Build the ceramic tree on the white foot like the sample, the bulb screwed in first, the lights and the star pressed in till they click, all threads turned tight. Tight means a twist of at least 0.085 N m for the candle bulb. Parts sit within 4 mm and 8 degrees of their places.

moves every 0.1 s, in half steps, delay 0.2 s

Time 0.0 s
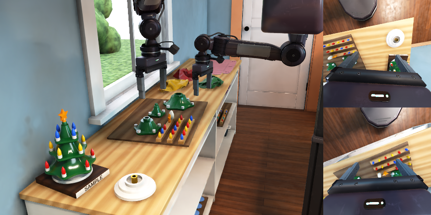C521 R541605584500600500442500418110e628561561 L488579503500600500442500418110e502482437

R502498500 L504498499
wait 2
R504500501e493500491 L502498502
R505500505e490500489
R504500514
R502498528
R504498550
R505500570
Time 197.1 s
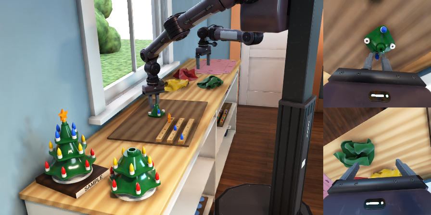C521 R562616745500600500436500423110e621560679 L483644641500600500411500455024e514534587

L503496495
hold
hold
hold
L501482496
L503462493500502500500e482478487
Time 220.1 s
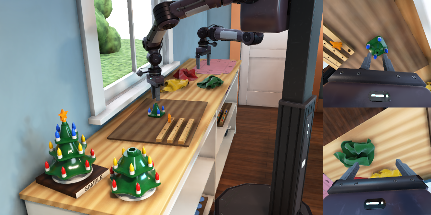C521 R562616745500600500436500423110e621560679 L486631633500600500454500589033e504521573

L502524498
L502512498
L502504498
hold
hold
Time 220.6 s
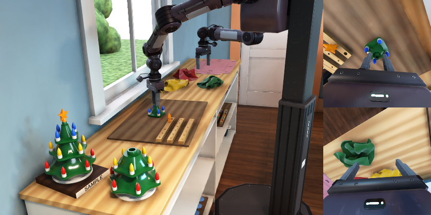C521 R562616745500600500436500423110e621560679 L486637633500600500454500589031e505524575

hold
hold
L502488498
L501476494500498500500
L497466470500486500500
L498462444500472500500
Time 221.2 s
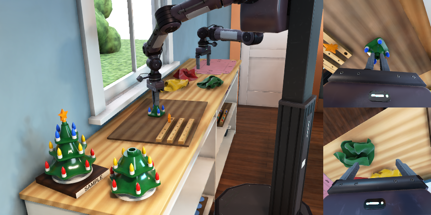C521 R562616745500600500436500423110e621560679 L485635632500600500453500588015e505523574

L493464426502466500500
L494470418500464500500
L493474416500462500500e497480430
L494474418500462500500e502480431
L492474418500464500500e506480432
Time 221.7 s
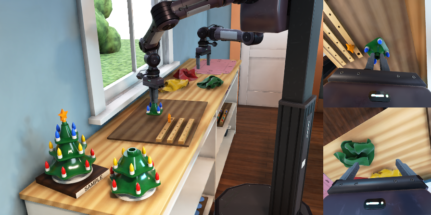C521 R562616745500600500436500423110e621560679 L484627615500600500430500572015e502519557

L493476416500464500500
L494478418500462500500
L493478416500462498500
L493478416500462498500
L493478416500462500500
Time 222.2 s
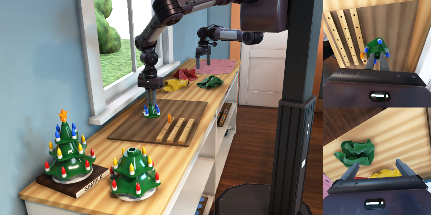C521 R562616745500600500436500423110e621559679 L481621592500600500409500542015e505513535

L494478418500464500500
L494478418500464500500
L495478416498462500500
L496478418498462500500
L494478418500464500500
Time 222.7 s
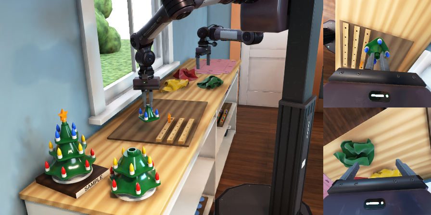C521 R562616745500600500436500423110e621559679 L479615566500600500400500503015e514505515

L494480418500464500500
L494480418500462500500
L493478416500462500500
L493478416498462500500
L493480416498462500500
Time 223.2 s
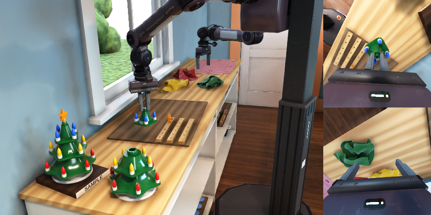C521 R562616745500600500436500423110e621559679 L476610543501600500406501467015e524498504

L494480418500464502500
L494480418500464502500e525492478
L495480416500462500500
L493478416500462500500
L493480416498464500500
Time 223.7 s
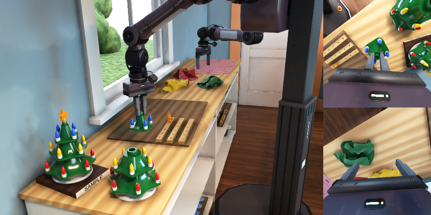C521 R562616745500600500436500423110e621559679 L474605520500600500424500436015e532494498

L494480418498464500500
L494482418500462500500
L494482418500462500500
L495482416498462500500
L495484416498464502500
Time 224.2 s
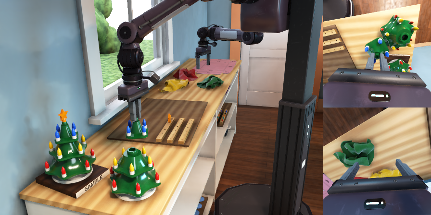C521 R562616745500600500436500423110e621559680 L471601496500600500451500413015e535492496

L494486422500466502500
L495490428500468500500
L496498444500474500500
L498504460498482500500
L501508480498490500500
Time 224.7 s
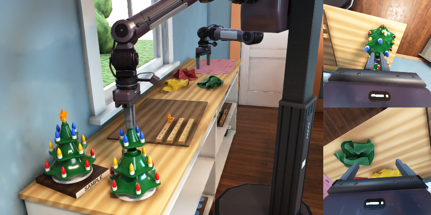C521 R562616745500600500436500423110e621559680 L469598477500600500479500402015e534493497

L503510493
hold
hold
hold
hold
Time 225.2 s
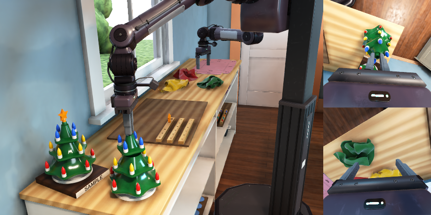C521 R562616745500600500436500423110e621559680 L469601473500600500486500401015e531495499

hold
L505498503
hold
hold
L502496502
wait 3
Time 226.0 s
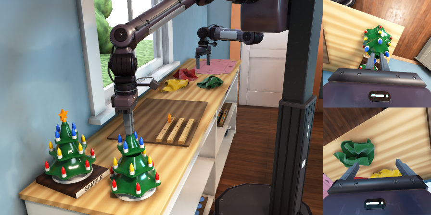C521 R562616745500600500436500423110e621559680 L469601473500600500485500401015e531494499

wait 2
L506498501500496500500
L509502503502492500500
L507506503500494500500
L504508501
L504510499
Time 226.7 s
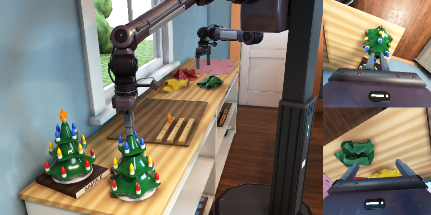C521 R562616745500600500436500423110e621559680 L469602474500600500489500401015e531495499

L504510499
L504508499
L504506501
hold
hold
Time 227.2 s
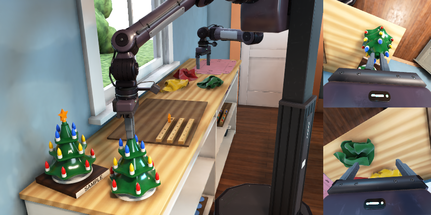C521 R562616745500600500436500423110e621559680 L470605473500600500490500401015e530495499

L502498500500500500500
hold
hold
hold
L504496501
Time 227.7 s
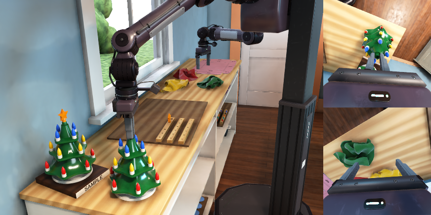C521 R562616745500600500436500423110e621559680 L469605473500600500490500401015e530495499

hold
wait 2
L502496500500500500518
L502498500
hold
hold
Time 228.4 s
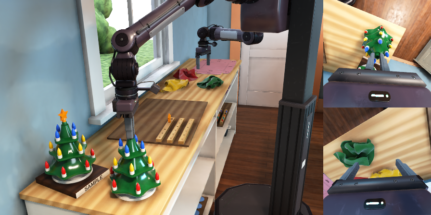C521 R562616745500600500436500423110e621559680 L469605473500600500490500401015e530495499

hold
hold
L504498501500500500491
L504490501
L505478503
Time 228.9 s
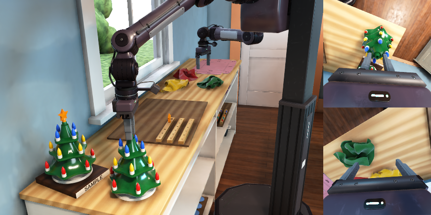C521 R562616745500600500436500423110e621559680 L469605473500600500490500401033e530495499

L510474525500510502500
L519480558500524500500
L526490581500532500500
L528502593500536500500
L529512597502538500500
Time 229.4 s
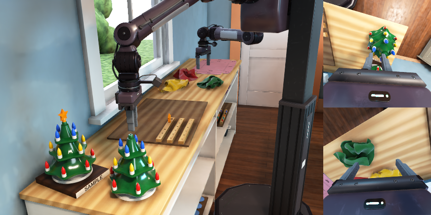C521 R562616745500600500436500423110e621559680 L472600482500600500478500403024e534492496

L527518595502538500500
L526520593500538500500
L529520595500538500500
L529520595500536500500
L529522595500536500500
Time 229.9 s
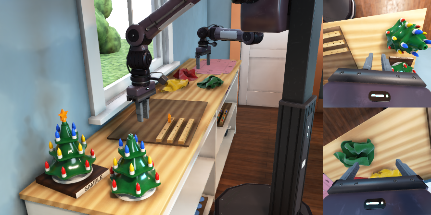C521 R562616745500600500436500423110e621559680 L479605509500600500444500417024e537490495

L529524595502538500500
L529524595502538500500
L526524593500536500500
L527524595500536502500
L528524593500536502500
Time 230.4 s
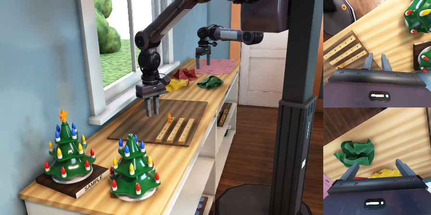C521 R562616745500600500436500423110e621559680 L486612535500600500418500442024e531493498

L528524593500538500500
L528526593500538500500
L529526595500536500500
L526526593500536500500e454536558
L526526593500538500500
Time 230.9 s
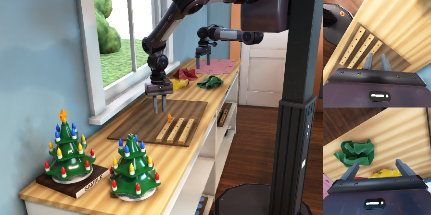C521 R562616745500600500436500423110e621559679 L493619561500600500403500475024e520502508

L526526591500538500500
L530530589500536500500
L525528583502532502500
L521526572500528502500
L519524556500524500500
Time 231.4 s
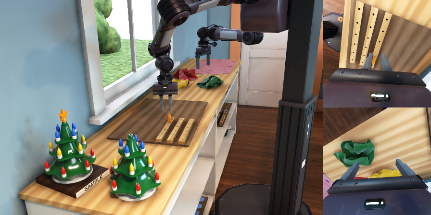C521 R562616745500600500436500423110e621559679 L499628587500600500401500510024e509513525

L514522540500520500500
L508520525500512500500
L505516509500506500500e495506523
L504510501
hold
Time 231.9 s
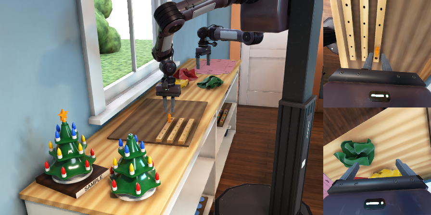C521 R562616745500600500436500423110e621559679 L502634599500600500404500528024e506520539

L502498498
hold
L502498500
hold
hold
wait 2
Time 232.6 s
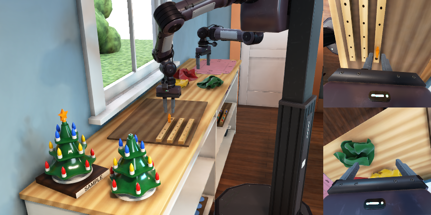C521 R562616745500600500436500423110e621559679 L502635599500600500404500528024e505520540

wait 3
L502498498
hold
hold
L502500500
L500508498
L499516496
L502528498
L502540498
L502538498
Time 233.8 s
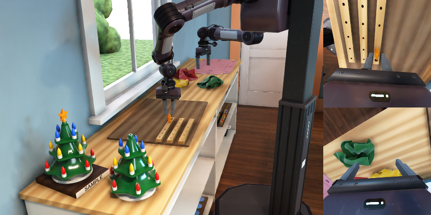C521 R562616745500600500436500423110e621559679 L502639599500600500404500528024e506522541

L502530500502500500476
L500520500
L502512500
hold
hold
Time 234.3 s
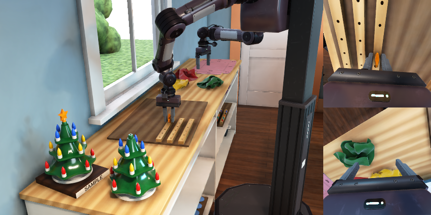C521 R562616745500600500436500423110e621559679 L502647598500600501404500528022e507525543

hold
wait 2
L502482498
L501464494
L493452469
L486450437
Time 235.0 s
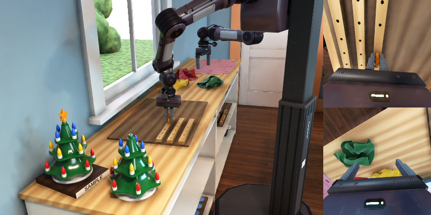C521 R562616745500600500436500423110e621559679 L502646598500600501404500528012e507525543

L482450420500500500500
L480452410
L478454406
L478456406
L478458406
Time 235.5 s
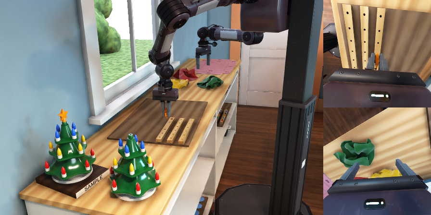C521 R562616745500600500436500423110e621559679 L498633582500600501404500528012e510514525

L478458406
L478458406
L478458406
L477460404
L477460404
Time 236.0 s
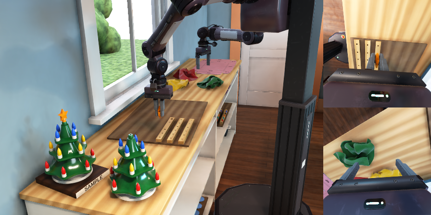C521 R562616745500600500436500423110e621559679 L491621555500600501404500528012e521501507

L477460404e542478467
L477460404498500502500e540484472
L480460406e537486476
L477460404
L477462404
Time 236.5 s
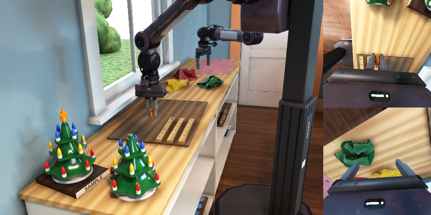C521 R562616745500600500436500423110e621560679 L484610529500600500404500529012e533493497

L477462404
L477462404
L477462404
L478464408
L480468410
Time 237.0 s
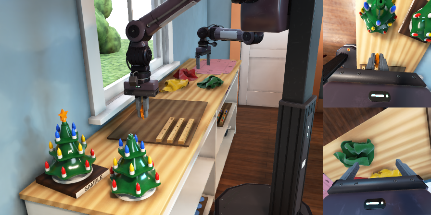C521 R562616745500600500436500423110e621559680 L477600502499600500404499529012e540489494

L482474420
L484480432
L488492449
L495506466
L499512482
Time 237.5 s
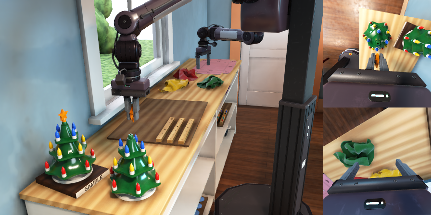C521 R562616745500600500436500423110e621559680 L471592478499600501404499528012e537489495

L501510496
L504506499
hold
hold
hold
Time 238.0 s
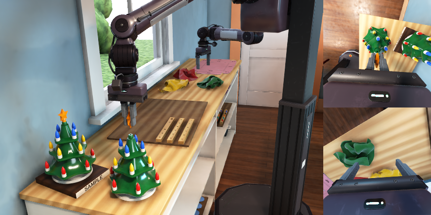C521 R562616745500600500436500423110e621559680 L470595473499600500404499528012e534490497

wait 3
L505496503
hold
hold
L502498500
hold
hold
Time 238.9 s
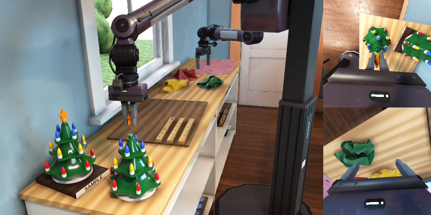C521 R562616745500600500436500423110e621559680 L470595474499600500404499528012e534490497

hold
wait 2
L502506500
L502514498
L500518498
L502518500
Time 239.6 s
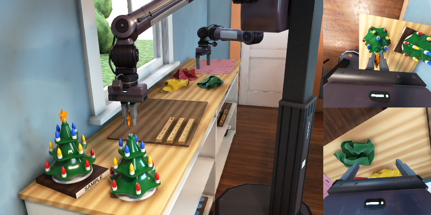C521 R562616745500600500436500423110e621559680 L470595473499600500404499528012e534491497

L502514502
L504510501
L504508499
L502508500
hold
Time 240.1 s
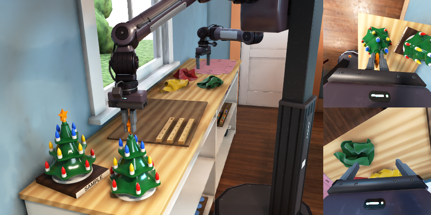C521 R562616745500600500436500423110e621559680 L470600473499600500404499528012e531493498

L502500502
hold
hold
L504508499
L504516499
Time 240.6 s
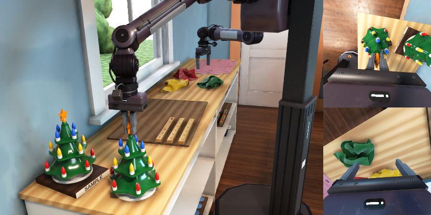C521 R562616745500600500436500423110e621559680 L469602473499600500404499528012e531493499

L504512501
hold
L504512501500502498500
hold
hold
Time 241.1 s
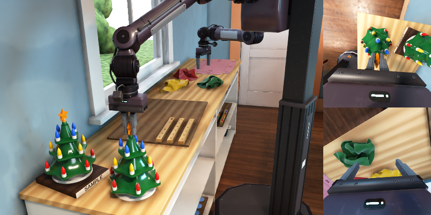C521 R562616745500600500436500423110e621559680 L469603473499600500404499528012e530494499

L504504501
L504500501500500498512
L504498501
hold
hold
hold
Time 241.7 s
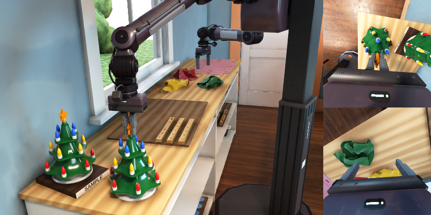C521 R562616745500600500436500423110e621559680 L469602473500600500404500529012e530494499

hold
L502494500
L502482500
L504464499500500502540
L506440501500500500540e520488485
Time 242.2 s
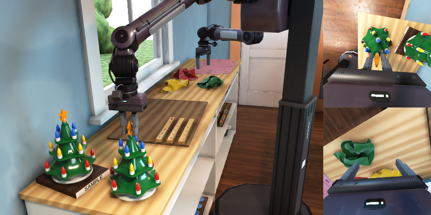C521 R562616745500600500436500423110e621559680 L469602473500600500404500529024e530494499

L512424498500500500540
L542436485500500500540
L577458472500500500532
L592476468
L592490468
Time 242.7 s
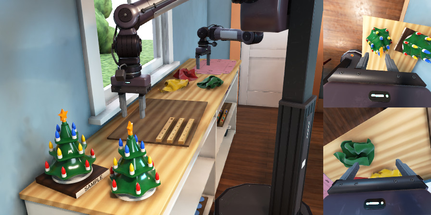C521 R562616745500600500436500423110e621559680 L475587471500600500404500529055e539488494

L581496472
L567498478e547488491
L554498482e538492494
L542498485e528496496
L531498489
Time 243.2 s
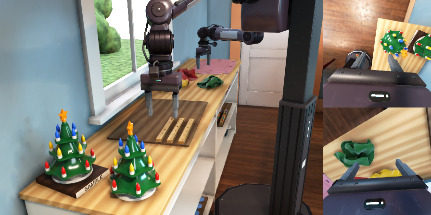C521 R562616745500600500436500423110e621559680 L498584463499600500404499528066e560480488

L519498493
L510498499
hold
hold
hold
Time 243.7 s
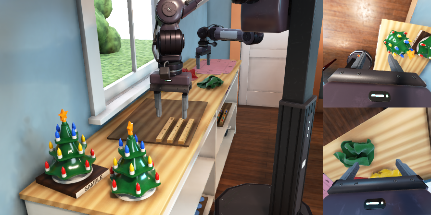C521 R562616745500600500436500423110e621559680 L502584461499600500404499529066e563479488

L504498499
hold
hold
hold
hold
hold
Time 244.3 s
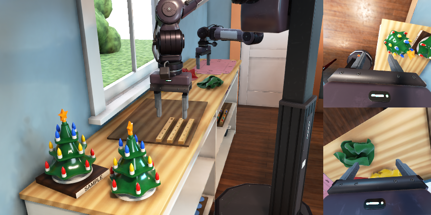C521 R562616745500600500436500423110e621559680 L502584461500600500404500528066e563479488

hold
hold
hold
hold
hold
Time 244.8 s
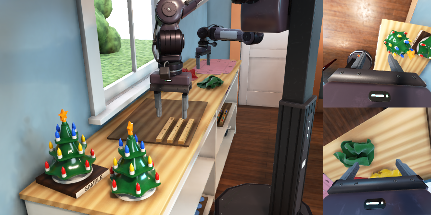C521 R562616745500600500436500423110e621559680 L502584461500600500404500528066e563479488

done
